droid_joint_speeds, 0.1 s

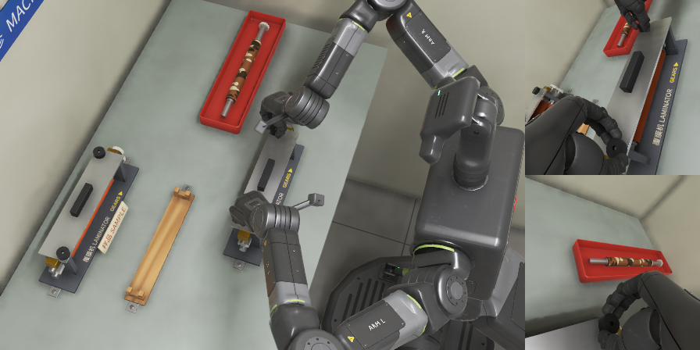R joints 130 25 -113 113 -98 93 -55, 487 -125 117, 0 0 -100, 74 -67 0, 20, tips 15 30 124, 24 63 125, 6 67 125, -10 40 59, -21 40 53. L joints 139 52 -123 126 89 -44 33, 442 131 117, 0 1 -100, -74 67 1, 19, tips 18 -31 124, 23 -64 125, 6 -65 125, -10 -41 58, -21 -40 53. Torso joints 180. Base. Camera 219 784 1456, 16 -49 -85, -95 -33 1

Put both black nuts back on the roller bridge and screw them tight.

[-0.06, -0.39, -0.07, -0.63, 0.68, 0.52, 1.02, 0.94, 0.001, -0.024, 0.006, 0.001, 0.010, 0.005, 0.000, 0.000, 0.000, 0.000, 0.000, 0.000, -0.003, 0.006, -0.010, -0.99, 0.17, 1.06, -0.53, 1.13, -0.53, -2.45, 0.96, -0.006, 0.025, 0.015, 0.003, -0.020, 0.006, 0.001, -0.021, 0.017, -0.004, -0.008, -0.015, -0.002, -0.006, -0.010, -0.002, 0.000, 0.000, 0.00]
